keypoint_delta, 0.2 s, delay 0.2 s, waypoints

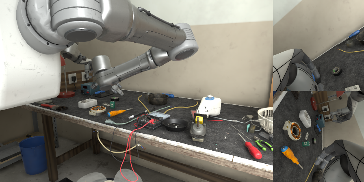R -94 234 1025, 56 74 38, -45 -11 88, 45, tips 13 20 134, 25 81 135, 7 81 135, -11 83 131. L -279 191 1268, 12 96 25, -43 27 -86, 5, tips 17 -35 122, 18 -67 124, 7 -47 80, -11 -44 71. Camera 389, 0 22 98, 100 1 0

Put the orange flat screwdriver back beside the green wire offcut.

R440550529506487526490500506t500500500i500500500m500500499r500501500 L437498544501499505497501497t500500500i500500500m500499499r500500500
